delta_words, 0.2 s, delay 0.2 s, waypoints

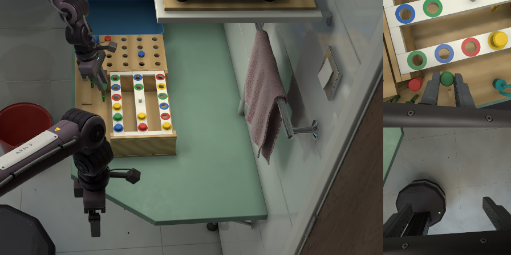R -107 1254 799, 0 100 0, 10 0 -99, 110. L -151 1470 1421, 33 94 -7, -20 0 -98, 21. Base. Camera 2317, 7 76 65, 100 -9 0

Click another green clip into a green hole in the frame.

R left 1 near 1 tipaway 0 L right 5 up 83 near 1 tipaway 0 close 21 B500500500
